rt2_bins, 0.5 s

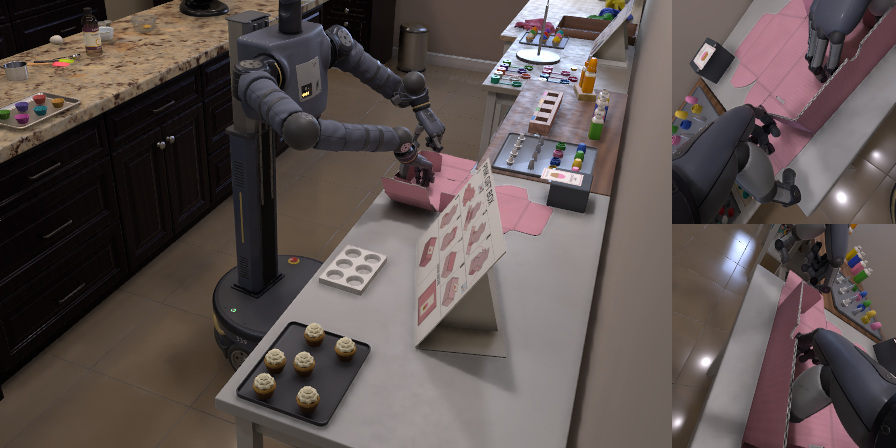R 502 -21 16, 1 1 -100, 12 99 1, 84, tips 15 -3 124, 21 96 125, 4 96 125, -13 97 122, -28 97 106. L 459 157 50, -12 2 -99, -96 24 12, 30, tips 15 -16 107, 16 -78 108, 6 -43 75, -10 -40 66, -21 -39 60. Base. Camera 1232 -1685 964, -44 74 -52, 85 52 3

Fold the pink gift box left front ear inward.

0 128 128 128 128 128 128 30 128 128 128 128 128 128 128 129 128 128 128 128 128 128 128 131 86 130 128 128 167 249 130 112 124 130 143 123 128 128 126 128 128 125 128 128 125 128 128 128
